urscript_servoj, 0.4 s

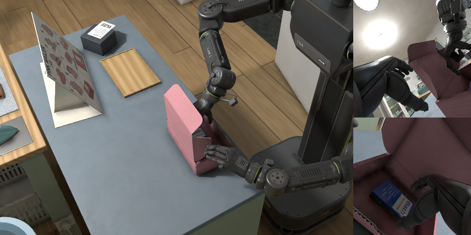R joints 82 23 -96 95 44 -71 78, 570 -16 946, 1 0 -100, 100 7 1, 73, tips 12 -3 104, 20 81 105, 5 82 105, -8 34 55, -18 33 48. L joints 31 38 -29 78 141 -41 -93, 615 163 1001, 49 -71 -51, -29 42 -86, 73, tips 13 3 105, 18 -82 106, 4 -82 105, -10 -82 102, -23 -80 90. Torso joints 757. Base. Camera 1042 832 2089, -27 -61 -75, -89 46 -5
servoj([1.4263, 0.4022, -1.6788, 1.6632, 0.7730, -1.2327, 1.3694]) # right
rq_move(25) # right
set_thumb([0.012, -0.003, 0.104]) # right
set_index([0.020, 0.081, 0.105]) # right
set_middle([0.005, 0.082, 0.105]) # right
set_ring([-0.008, 0.034, 0.055]) # right
set_little([-0.018, 0.033, 0.048]) # right
servoj([0.5444, 0.6655, -0.5138, 1.3696, 2.4683, -0.7102, -1.6153]) # left
rq_move(24) # left
set_thumb([0.013, 0.003, 0.105]) # left
set_index([0.018, -0.082, 0.106]) # left
set_middle([0.004, -0.082, 0.105]) # left
set_ring([-0.010, -0.082, 0.102]) # left
set_little([-0.023, -0.080, 0.090]) # left
set_torso([0.757])
set_base([0.000, 0.000, 0.0000])

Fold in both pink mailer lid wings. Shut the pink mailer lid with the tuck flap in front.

servoj([1.4880, 0.6811, -1.6689, 1.8896, 0.9211, -1.0167, 0.9795]) # right
set_index([0.020, 0.082, 0.105]) # right
set_ring([-0.008, 0.033, 0.056]) # right
set_little([-0.018, 0.033, 0.050]) # right
servoj([0.5650, 0.6554, -0.4688, 1.3656, 2.4515, -0.7661, -1.5512]) # left
rq_move(25) # left
set_index([0.018, -0.083, 0.105]) # left
set_little([-0.024, -0.082, 0.088]) # left
set_base([0.000, 0.000, -0.0003])
